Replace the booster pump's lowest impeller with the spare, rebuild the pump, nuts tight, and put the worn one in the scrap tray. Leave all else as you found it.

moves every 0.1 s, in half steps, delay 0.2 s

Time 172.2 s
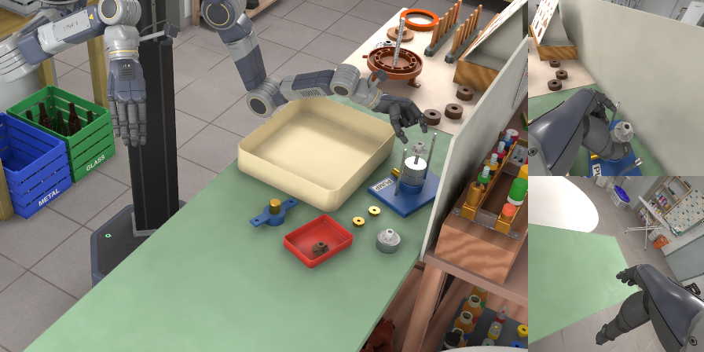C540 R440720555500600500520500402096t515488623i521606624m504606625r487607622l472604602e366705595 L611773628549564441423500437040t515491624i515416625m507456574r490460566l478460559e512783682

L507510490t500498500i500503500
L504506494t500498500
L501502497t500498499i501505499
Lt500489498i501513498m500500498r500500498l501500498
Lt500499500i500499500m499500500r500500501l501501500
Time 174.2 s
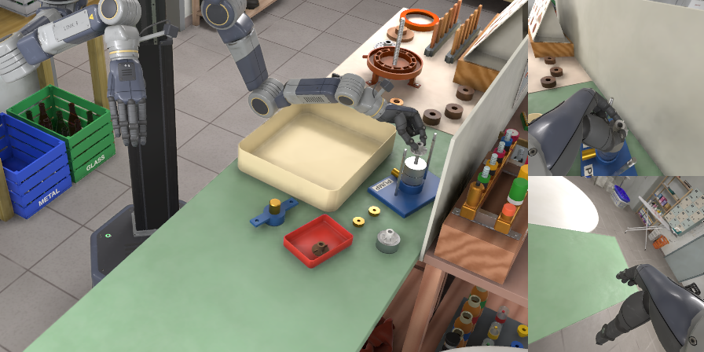C540 R440720555500600500520500402096t515488623i521606624m504606625r487607622l472604602e366705595 L614777624549564441423500437006t515469624i516440625m506456572r490460564l479461557e514782680

Lm500500497r500500497l500500498
L499498503498500501500m500500497r500500497l500500498
L500498504494500507500
L503498505491500513500i502518493m500500497r500499498l500499498
L503508505492500510500
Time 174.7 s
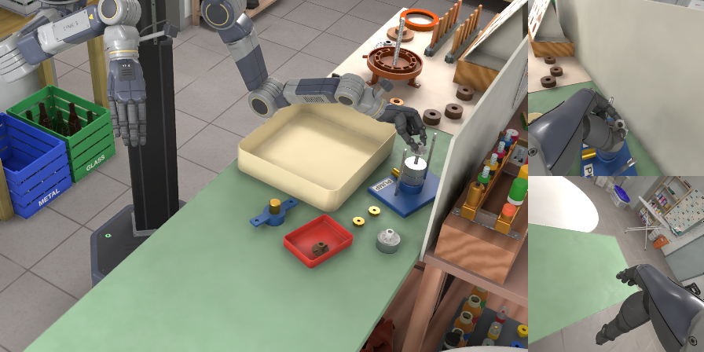C540 R440720555500600500520500402096t515488623i521606624m504606625r487607622l472604602e366705595 L614777624549564441423500437006t515468624i517440625m506456568r490460560l479461554e514782680

L500520504t503481494m500500497r500499498
L497538503
L496548502m500499498r499499499l500499499
L496544502t499481494e489508510
L498538501
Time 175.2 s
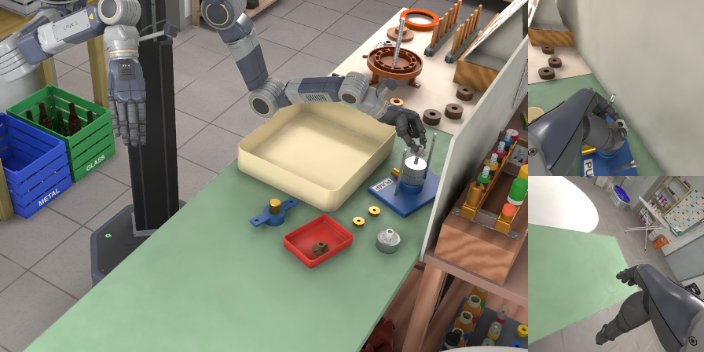C540 R440720555500600500520500402096t515488623i521606624m504606625r487607622l472604602e366705595 L615779624544564437423491437006t517469624i516440625m506456564r490460557l479460552e513782680

L499530503i503517494r500498499l500499500
L498524501
hold
hold
L498510501t500479493i502516494
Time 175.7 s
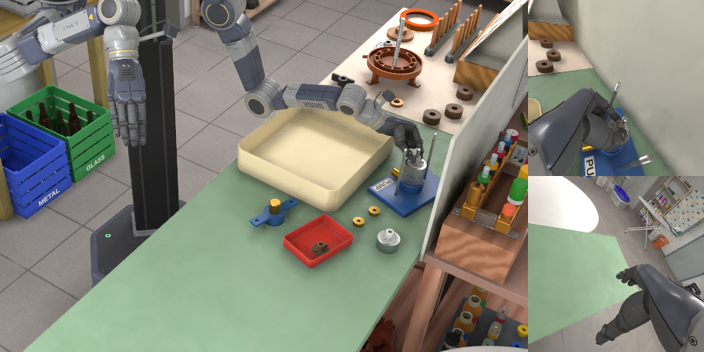C540 R440720555500600500520500402096t515488623i521606624m504606625r487607622l472604602e366705595 L615788624544563437423491437007t517470624i516441625m506455563r490458556l478458551e511784682

hold
Lt500480493
Le508496512
Le518494525
Le521492530
Le522490529
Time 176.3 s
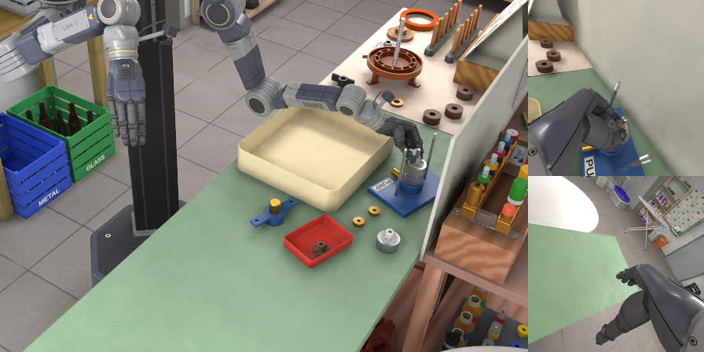C540 R440720555500600500520500402096t515488623i521606624m504606625r487607622l472604602e366705595 L615788624545563437423492437007t516470624i516441625m506455563r490457556l478458551e512783683

Le522488529
Le524486528
L498508501e525484530
Le527482529
Le526482528
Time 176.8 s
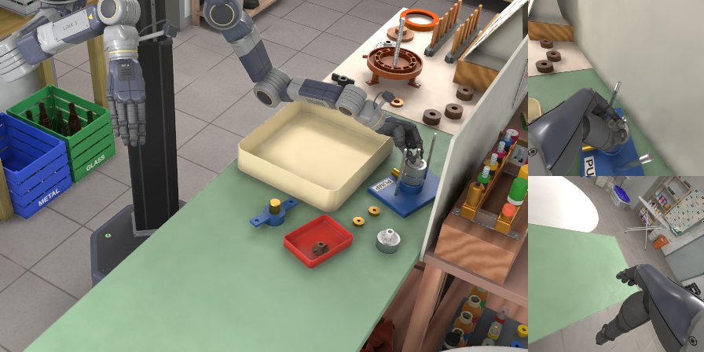C540 R440720555500600500520500402096t515488623i521606624m504606625r487607622l472604602e366705594 L615788624545563437423492437007t516470624i516441625m506455563r490457556l478458551e517781692

hold
L499510503
hold
hold
hold
L498508501t499485495i502512496
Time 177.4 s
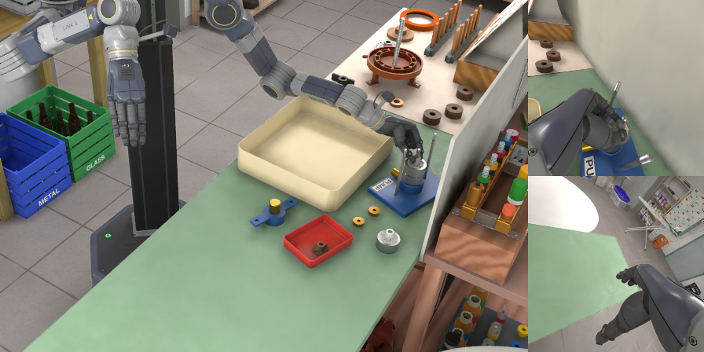C540 R440720555500600500520500402096t515488623i521606624m504606625r487607622l472604602e366705594 L615788624545563437423492437007t516470624i516441625m506455563r490457556l478458551e522777697

Lt500495499i501504499
Lt500501500i500499500
Lt500502500i499498500
L496506502t499503500i499496500
L496504502t499503500i499495500
L493496508t498511500i499484501m500502503r500502504l501502502
L484484518t498522499i499472500m500502505r500501504l500501503
L470470536t499521499i500465498m500501508r500502507l501502505e483508521
L458458552502500499500t499513499i500482499l500501503e471514529
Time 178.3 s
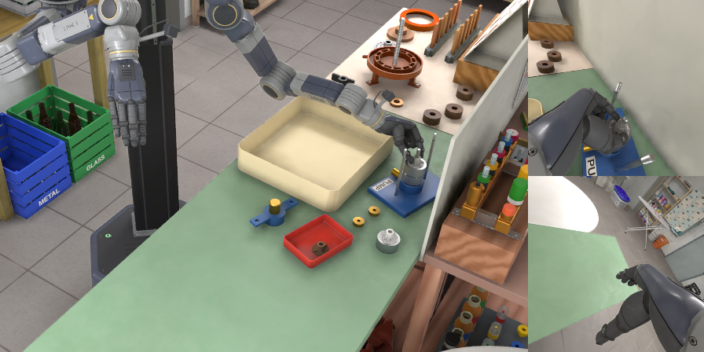C540 R440720555500600500520500402096t515488623i521606624m504606625r487607622l472604602e366705595 L614788625544564437423491437020t516479625i515431625m506456564r490458558l478459552e522778697

L447466562t500504500i500497500m500499506r500500504l501502503e441528516
L441482558501500497500r500500502l501501503e415540493
L443496529i500504501r500500502e419536473
L447504491m500500501r500500502e443526467
L454510449502500499500l500500501
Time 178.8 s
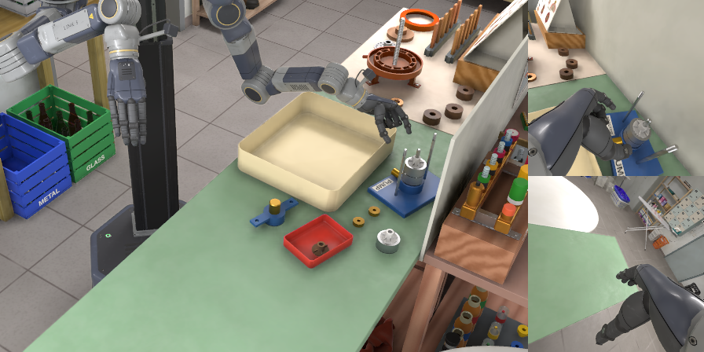C540 R440720556500600500520500402096t515488623i521606624m504606625r487607622l472604602e366705595 L601781639545564438423493437047t515495624i515410625m506456573r490459564l479461558e508784701

L458512418503500497500r500500501
L462510403
L467508401
L469510400502502499500
L469510400503502497500e551476454
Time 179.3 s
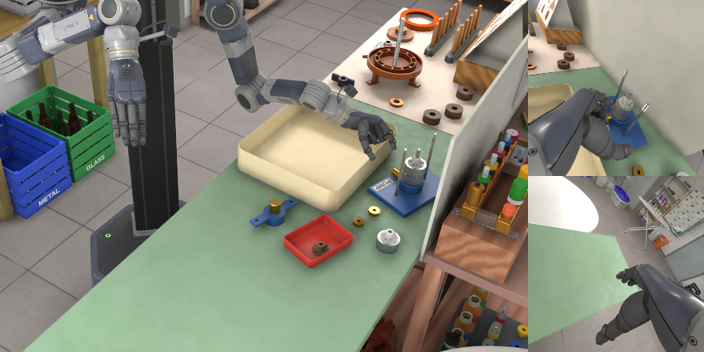C540 R440720555500600500520500402096t515488623i521606624m504606625r487607622l472604602e366705594 L590784620546564439423495437047t515495624i515411625m506456574r490459566l479461559e504787693

L469512400e551472448
L472516401e542472439
L478526404502500499500e532472432
L486538412501500497500e523472434
L502556433501500497500e513476448
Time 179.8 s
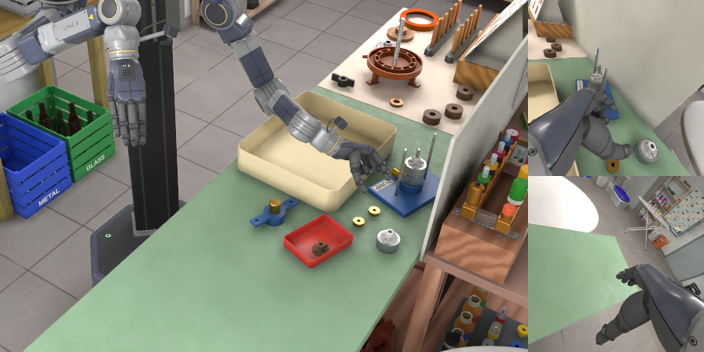C540 R440720555500600500520500402096t515488623i521606624m504606625r487607622l472604602e366705595 L582788592547564439422497437047t515495624i515411625m506456574r490460566l479461559e517780679

L516568453
L522562468502502499500
L523546474
L514524487
hold
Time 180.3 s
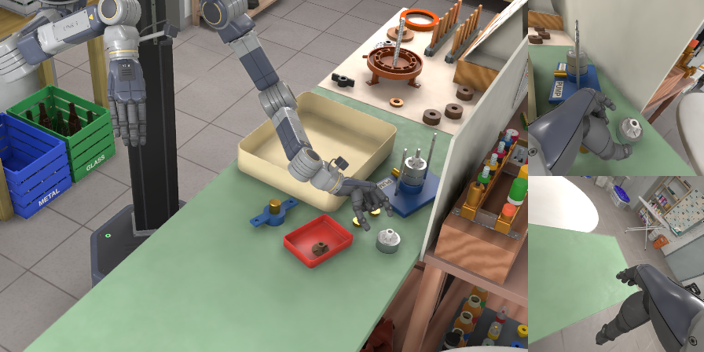C540 R440720555500600500520500402096t515488623i521606624m504606625r487607622l472604602e366705595 L584803576548564440422500437047t515495624i515411625m506456574r490460566l479461559e520774665

L499498503
hold
hold
L506506493
L513516485
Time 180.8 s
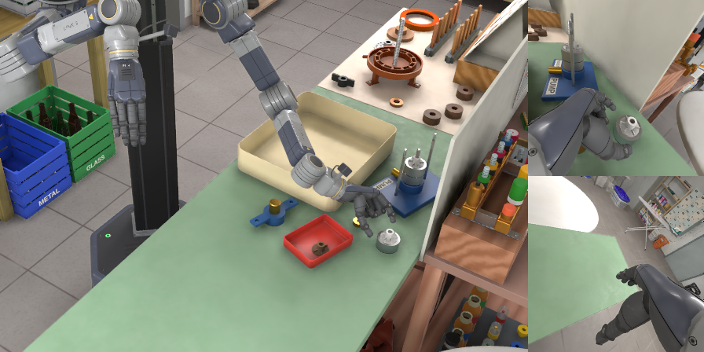C540 R440720555500600500520500402096t515488623i521606624m504606625r487607622l472604602e366705595 L586806574548564440422500437047t515495624i515411625m506456574r490460566l479461559e521773663

L514518483
L510516484
L508512488
L507508492
hold
